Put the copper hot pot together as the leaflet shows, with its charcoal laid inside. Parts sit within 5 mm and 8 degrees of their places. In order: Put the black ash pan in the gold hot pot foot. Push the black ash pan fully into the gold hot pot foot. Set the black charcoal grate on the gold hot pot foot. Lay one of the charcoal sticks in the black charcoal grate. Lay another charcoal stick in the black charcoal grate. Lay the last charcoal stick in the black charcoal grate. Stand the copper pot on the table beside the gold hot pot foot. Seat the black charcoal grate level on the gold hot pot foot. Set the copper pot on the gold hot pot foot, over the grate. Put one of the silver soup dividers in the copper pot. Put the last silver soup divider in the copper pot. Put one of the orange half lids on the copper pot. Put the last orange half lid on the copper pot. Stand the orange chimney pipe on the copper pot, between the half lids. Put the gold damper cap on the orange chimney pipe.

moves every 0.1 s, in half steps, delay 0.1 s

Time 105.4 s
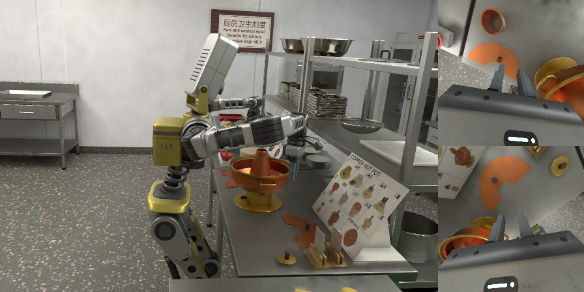C515 R572617580500600500458500409027e537558516 L542623714500600499541500409027e478580747

B470499543
B483500524
hold
R504502498 L507502498
hold
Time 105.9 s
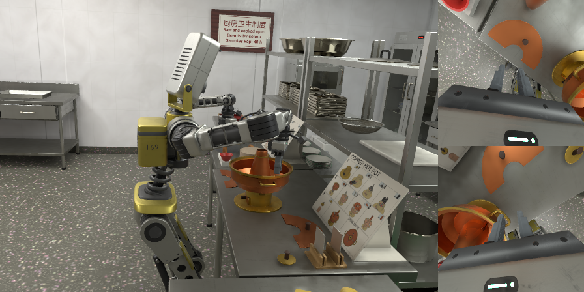C515 R562617592500600500470500405027e536558524 L515623721501600499552499415027e448580745

hold
hold
hold
hold
R513498482500510500500 L503508500500492500521
R526498462500520500500 L507520498500482500500
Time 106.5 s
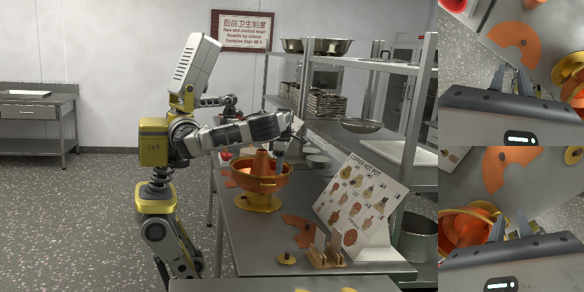C515 R562617591500600500470500405027e536558524 L516623721500600499552499414027e449580746

R540500442500530500500 L515536494500466500500
R551502430500536500500 L522552492500450500500
R558514418500542500500 L526566491502436501500
R562528411500548500500 L530576489502428501500
R565536406500550500500 L533580489500424500500
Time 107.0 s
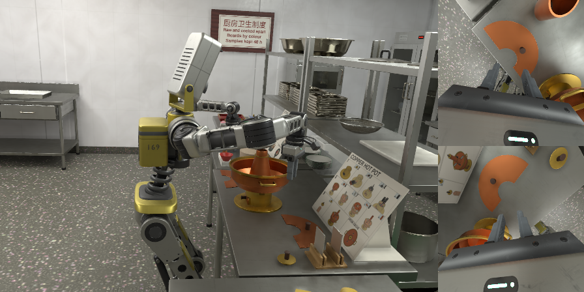C515 R574618576500600501444500417027e532562516 L520634720500600500580500439048e453580746

R568536406498550499500e492516485 L532578490500424500500
R567536407498550499500 L528570492501430498500e542494496
R566534409500548500500 L522558492501440498500e541494495
R563538409500548500500 L515540494500458500500e525502498
R561540415498546499500 L510526498500474500500
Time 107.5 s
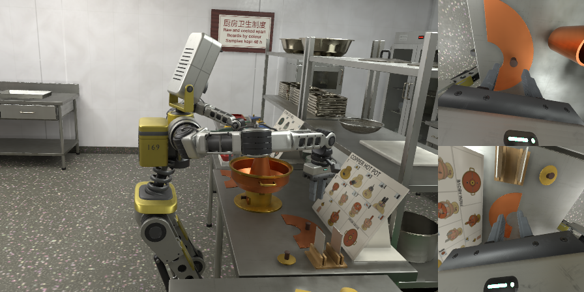C515 R593628548499600501410500456027e531568513 L528655717500600500600500504048e466579745

R551542430498538499500 L506512499
R541542445498528499500 L501502498
R528526463498520499500 L498498499500500500500
R517508480498512499500 L500498500
R508498491
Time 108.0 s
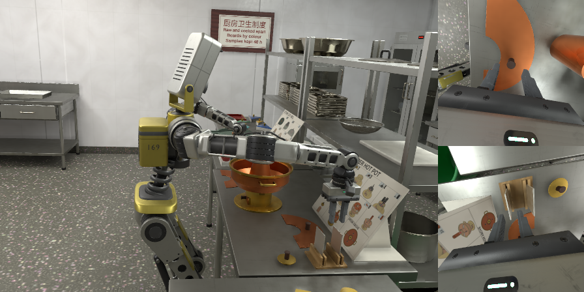C515 R604637532500600500402500482027e535573516 L529657716500600500599500512048e467580745

hold
R500500500500500500500
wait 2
R502508501
R502516501
R500530500
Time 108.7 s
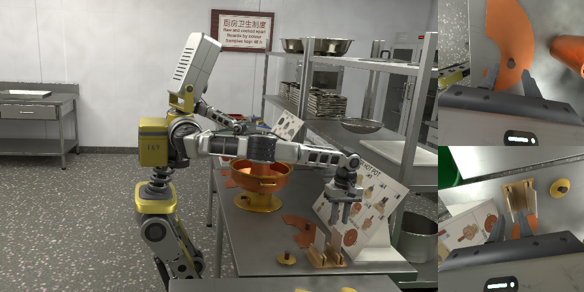C515 R605638531500600500401500485027e535573517 L529657716500600500599500512048e467580745

R500540500503500500500
R500542500
R500538500
R502526501
R502516501
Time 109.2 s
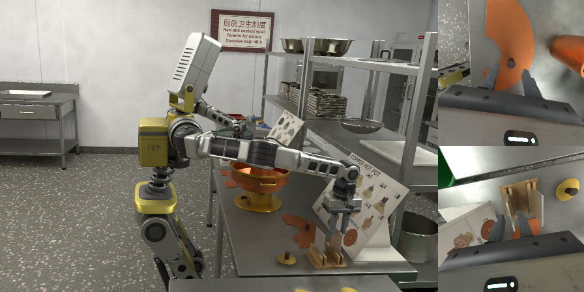C515 R605648531500600501401500485027e536577517 L529657716500600500599500512048e467580745

hold
hold
R500500500500500500473
hold
hold
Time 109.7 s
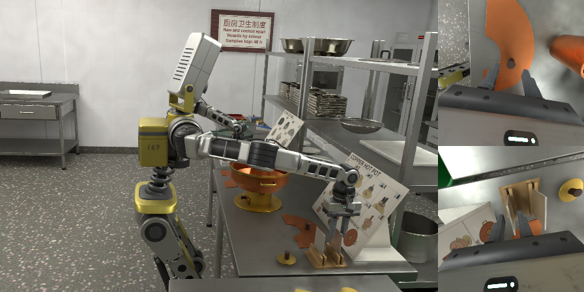C515 R605650531500600501401500485026e536578517 L529657717500600500599500512048e467580745

hold
hold
hold
R500494500
R500486500
R500472500
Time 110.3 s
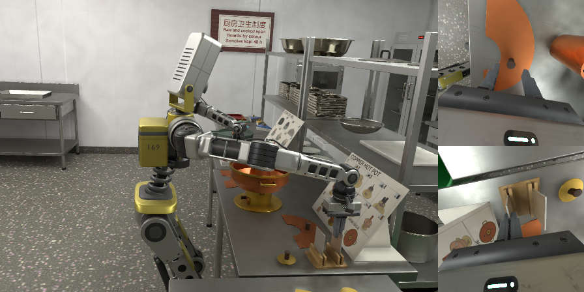C515 R605649531500600501401500485002e536578517 L529657716500600500599500512048e467580745

R500460500
R500446500
R500434500
R498420506500498500500
R496410515500492500500
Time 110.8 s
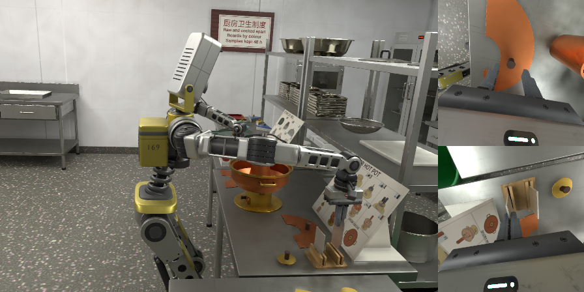C515 R605635532500600501401500484002e535572516 L529657716500600500599500512048e467580745

R493412533500480500500e498460509
R488422555500466500500e501460514
R483442580499450502500
R478460599499438502500
R476470613500430500500 L500500500
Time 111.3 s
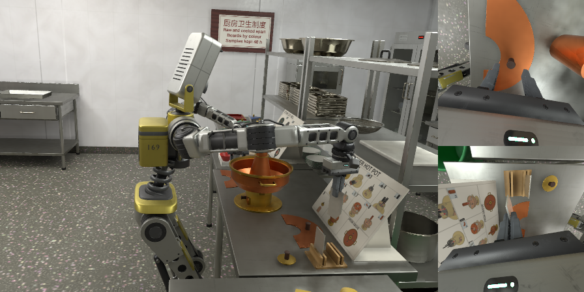C515 R602616543500600501408500460002e535564519 L529657716500600500599500512048e467580745

R474474619500428500500
R474478622500426500500
R474478622502426501500
R472478620502426501500e524480559
R471478622502426501500
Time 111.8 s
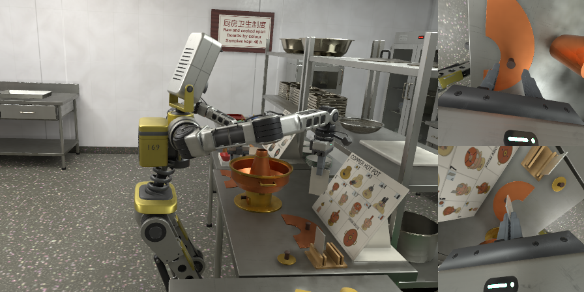C515 R595609575499600500454500411002e540560530 L529657716500600500599500512048e467580745

R474476622501424498500
R474478622500424500500
R474478622500426500500
R474478622502426501500
R474478619502426501500
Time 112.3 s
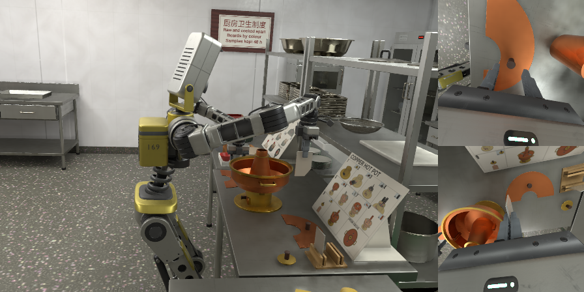C515 R588603608499600499523500403002e546556551 L529657716500600500599500512048e467579745

R474478619501426498500
R468478616501426498500
R462478611500428500500
R449478601500430500500
R437480591501434498500
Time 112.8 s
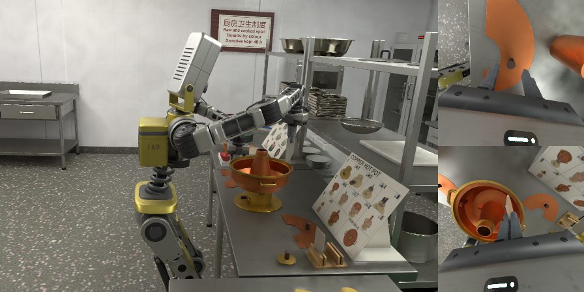C515 R579597640499600499580500440002e545556579 L529657717500600500599500512048e467579745

R426480579501436498500
R418484567500440500500
R417496553500450500500
R423512540500460500500
R440530525502470501500
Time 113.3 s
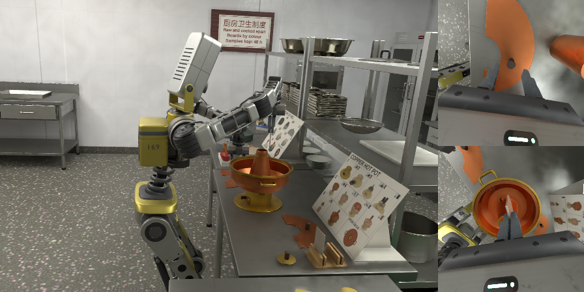C515 R557594661501600499600499496002e538554594 L529657717500600500599500512048e467579745

R457548517500480503500e504512501
R478558508
R492558504500498500500
R499544502
R500528500
